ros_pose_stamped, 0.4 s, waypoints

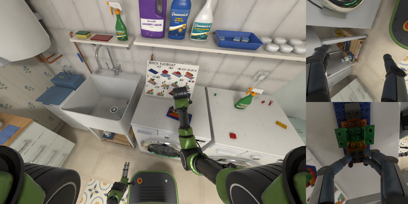R 572 -182 927, -5 0 -100, -91 41 5, 25, tips 0 -20 144, 12 22 146, -12 22 146. L 202 220 512, 72 0 -69, -69 0 -72, 126, tips 0 75 145, 12 -74 147, -12 -74 147. Base. Head 0 52. Camera 107 1 1595, 62 0 -78, 0 -100 0
right_pose: {position: {x: 0.5719, y: -0.1816, z: 0.9273}, orientation: {x: 0.542, y: -0.840, z: -0.015, w: 0.020}}
right_gripper: {position: 0.0252}
right_thumb: {thumb_x: 0.0000, thumb_y: -0.0203, thumb_z: 0.1440}
right_index: {index_x: 0.0115, index_y: 0.0220, index_z: 0.1458}
right_middle: {middle_x: -0.0115, middle_y: 0.0220, middle_z: 0.1457}
left_pose: {position: {x: 0.2021, y: 0.2202, z: 0.5116}, orientation: {x: -0.650, y: 0.651, z: -0.276, w: 0.277}}
left_gripper: {position: 0.1261}
left_thumb: {thumb_x: 0.0000, thumb_y: 0.0751, thumb_z: 0.1455}
left_index: {index_x: 0.0115, index_y: -0.0741, index_z: 0.1465}
left_middle: {middle_x: -0.0115, middle_y: -0.0741, middle_z: 0.1465}
base: {forward: 0.0000, left: 0.0000, turn_left: 0.000}
head: {pan: 0.001, tilt: 0.899}

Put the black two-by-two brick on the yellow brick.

right_pose: {position: {x: 0.5707, y: -0.1811, z: 0.9119}, orientation: {x: 0.541, y: -0.841, z: -0.016, w: 0.021}}
right_gripper: {position: 0.0106}
right_thumb: {thumb_x: 0.0000, thumb_y: 0.0022, thumb_z: 0.1348}
right_index: {index_x: 0.0115, index_y: -0.0009, index_z: 0.1359}
right_middle: {middle_x: -0.0115, middle_y: -0.0004, middle_z: 0.1370}
left_pose: {position: {x: 0.2020, y: 0.2202, z: 0.5116}, orientation: {x: -0.651, y: 0.651, z: -0.275, w: 0.277}}
